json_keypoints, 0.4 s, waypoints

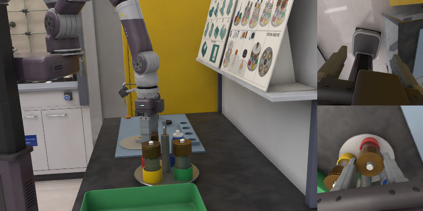R -103 -555 117, 0 0 -100, 100 -5 0, 52. L 412 4 232, 0 0 -100, 0 -100 0, 94. Base. Camera -1024 -873 442, 93 29 -23, 29 -96 -4
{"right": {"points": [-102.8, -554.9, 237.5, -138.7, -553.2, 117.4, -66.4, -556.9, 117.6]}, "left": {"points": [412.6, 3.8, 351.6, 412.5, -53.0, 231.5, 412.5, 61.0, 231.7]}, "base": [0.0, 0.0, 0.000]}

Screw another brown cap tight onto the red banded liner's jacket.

{"right": {"points": [-102.7, -554.9, 235.5, -129.0, -538.8, 115.5, -76.1, -571.3, 115.6]}, "left": {"points": [412.2, 3.9, 351.7, 412.1, -53.0, 231.7, 412.1, 61.0, 231.8]}, "base": [-0.2, -0.1, -0.001]}
